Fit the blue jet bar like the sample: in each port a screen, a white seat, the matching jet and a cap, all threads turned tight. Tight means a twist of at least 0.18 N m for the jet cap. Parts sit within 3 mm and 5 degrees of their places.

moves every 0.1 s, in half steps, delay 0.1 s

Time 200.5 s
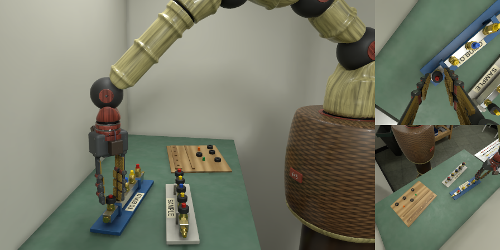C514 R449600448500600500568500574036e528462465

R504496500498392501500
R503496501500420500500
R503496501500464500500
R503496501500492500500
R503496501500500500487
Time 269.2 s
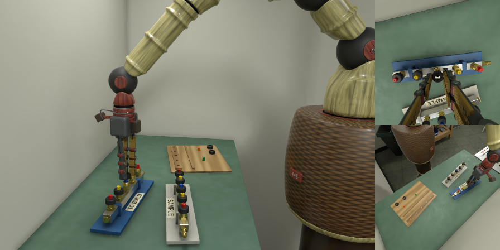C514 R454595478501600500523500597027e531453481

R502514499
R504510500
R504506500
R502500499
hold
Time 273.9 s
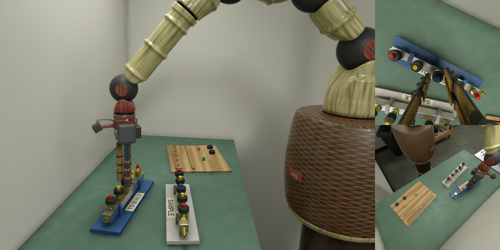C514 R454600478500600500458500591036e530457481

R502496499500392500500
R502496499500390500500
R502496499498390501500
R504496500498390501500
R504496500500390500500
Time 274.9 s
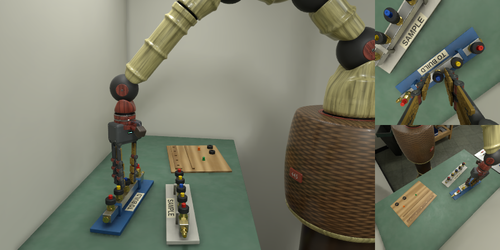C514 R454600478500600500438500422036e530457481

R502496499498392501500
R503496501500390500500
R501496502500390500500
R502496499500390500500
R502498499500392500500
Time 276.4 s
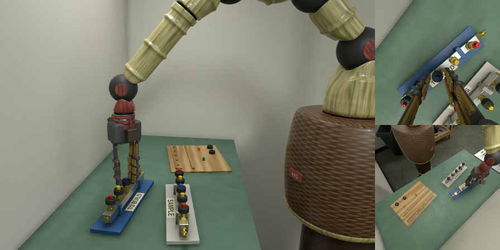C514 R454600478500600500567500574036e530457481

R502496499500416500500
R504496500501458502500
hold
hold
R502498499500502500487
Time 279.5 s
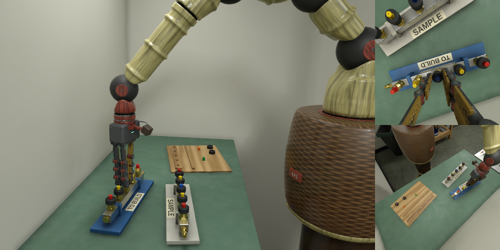C514 R454600478500600500450500413027e530457481

R504496500500610500500
R504496500500608500500
R503496501502608499500
R502496499502610499500
R502496499500610500500
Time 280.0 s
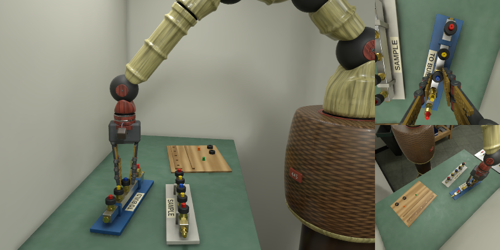C514 R454600478500600500400500508027e530457481

R502496499500610500500
R503496501500610500500
R503496501500610500500
R503496501502610499500
R503496501500586500500
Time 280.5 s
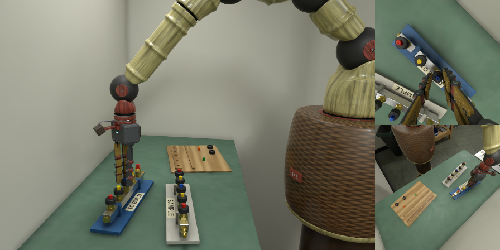C514 R454600478500600500446500584027e530457481

R503496501500542500500
hold
hold
R503496501500498500510
R503496501500498500509
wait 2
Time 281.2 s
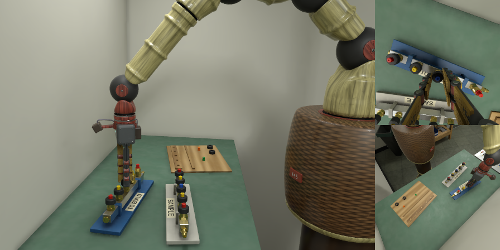C514 R454600478500600500473500596027e530457481

hold
R502496499
R502496499500492500500
R504496498500454500500
R504496498500414500500
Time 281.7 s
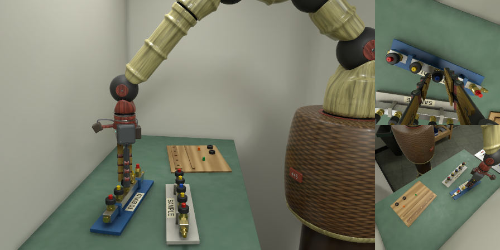C514 R454600478500600500470500595036e530457481

R504496498500394500500
R502496499500390500500
R503496501500390500500
R503496501500390500500
R503496501497390499500
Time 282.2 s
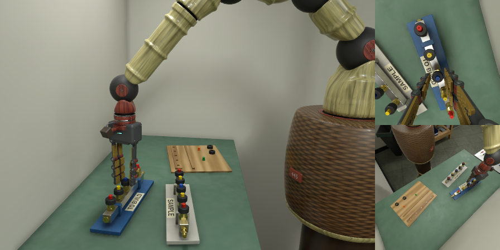C514 R454600478500600500406500533036e530457481

R503496501497392499500
R503496501500392500500
R502496499500390500500
R504496498500390500500
R503498501498390501500
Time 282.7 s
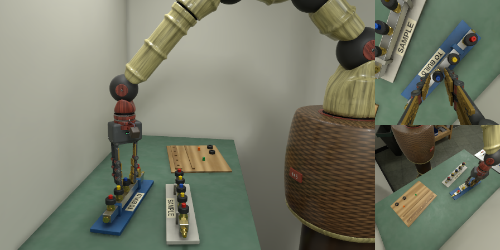C514 R454600478500600500423500436036e530457481

R503496501498390501500
R502496499500390500500
R502496499500390500500
R502498499500390500500
R502496499500390500500
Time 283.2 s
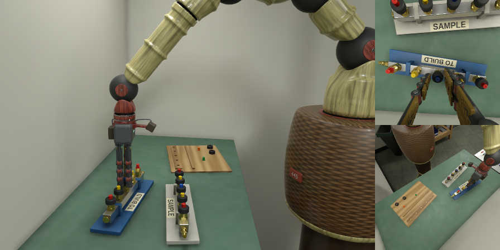C514 R454600478500600500515500401036e529457481

R502496499498392501500
R502496499498392501500
R503496501500390500500
R502496499500390500500
R502496499498390501500
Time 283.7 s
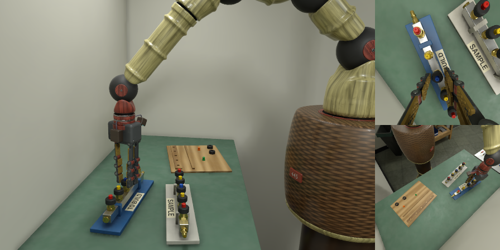C514 R454600478500600500592500462036e529457481

R502496499498390501500
R502496499500390500500
R502496499501390502500
R504496498498390501500
R504496498498390501500
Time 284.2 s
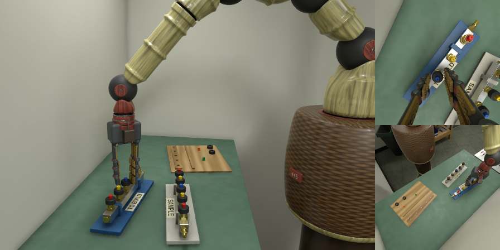C514 R454600478500600500580500560036e529457481

R503496501500398500500
R503498501500436500500
hold
hold
R504494498500500500487
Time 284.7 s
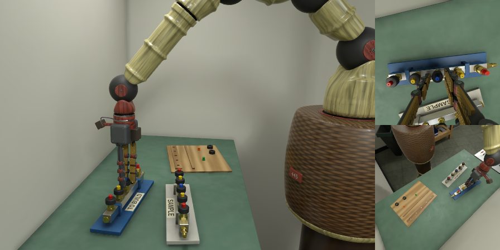C514 R454600478500600500523500597036e529457481

hold
R502496499
hold
hold
hold
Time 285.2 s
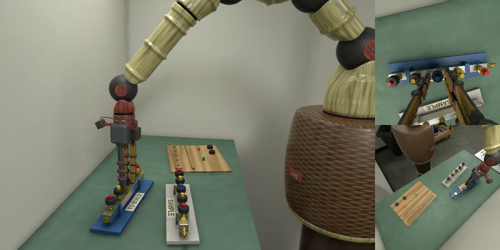C514 R454600478500600500523500597034e529457481

hold
hold
R503496501500508500494
R503496501501546502500
R503496501501586502500
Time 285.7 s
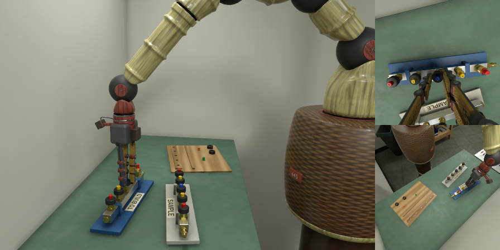C514 R454600478500600500525500597027e529457481

R503496501500606500500
R503496501500610500500
R503496501500610500500
R503496501502610499500
R503496501502610499500
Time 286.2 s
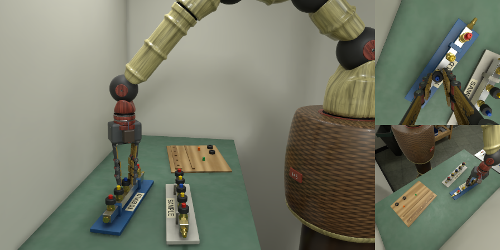C514 R454600478500600500593500538027e530457481

R503496501500610500500
R503496501500610500500
R503496501500610500500
R503496501500610500500
R503496501502608499500
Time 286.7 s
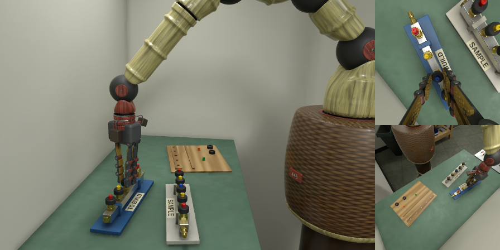C514 R454600478500600500580500440027e530457481

R503496501502608499500
R504496500500610500500
R504496500500610500500
R504496500500610500500
R504496500502610499500
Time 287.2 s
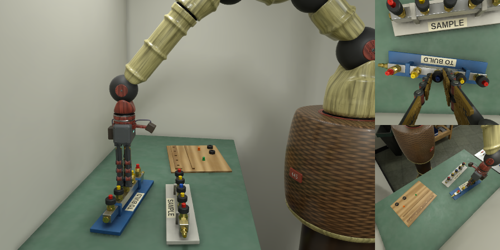C514 R454600478500600500490500400027e529457482

R504496500502610499500
R504496500502610499500
R504496500502610499500
R504496500502608499500
R504496500502608499500
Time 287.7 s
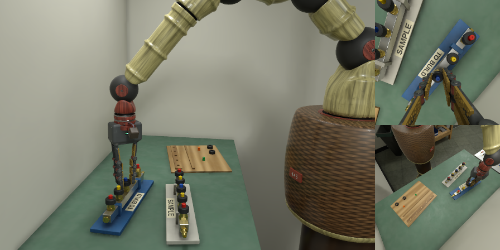C514 R454600478500600500410500457027e530457482

R503496501502610499500
R502496499502610499500
R502496499502610499500
R502496499500610500500
R503496501500610500500
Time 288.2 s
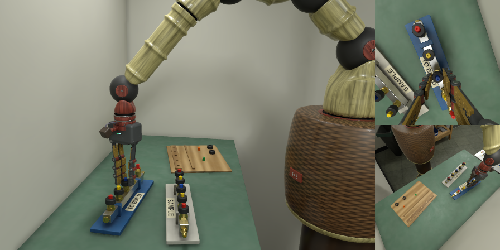C514 R454601478500600500423500563027e530457481

R503496501500602500500
R503496501500564500500
hold
R503496501500504500500
hold
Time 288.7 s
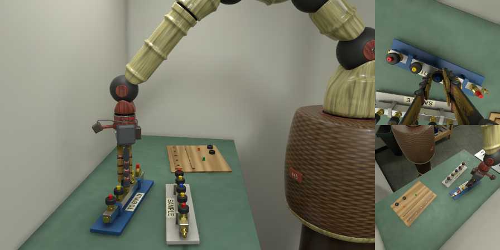C514 R454601478500600500471500596027e530457481

hold
R503496501500498500510
R503496501500498500509
hold
hold
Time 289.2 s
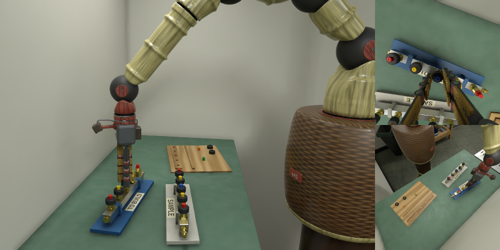C514 R454601478500600500471500596028e530457481

hold
hold
R502496499500494500500
R504496498500456500500
R504496498500414500500
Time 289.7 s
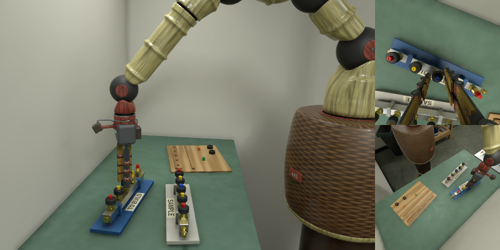C514 R454600478500600500466500594036e529457481

R504496498500392500500
R502496499500390500500
R503498501500390500500
R503498501500390500500
R503496501498390501500
